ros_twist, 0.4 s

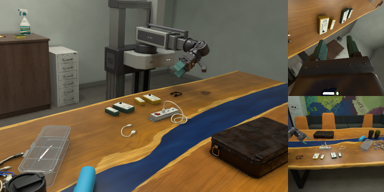R 501 -186 174, -18 -76 -63, 42 -64 65, 56. Base. Camera 1457 -1308 545, -69 64 -33, 67 74 6

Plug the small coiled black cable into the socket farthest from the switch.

twist: {linear: {x: -0.059, y: 0.088, z: 0.044}, angular: {x: -0.08, y: 0.94, z: 0.69}}
gripper: {position: 0.056}
cmd_vel: {linear: {x: 0.000, y: 0.000}, angular: {z: 0.000}}
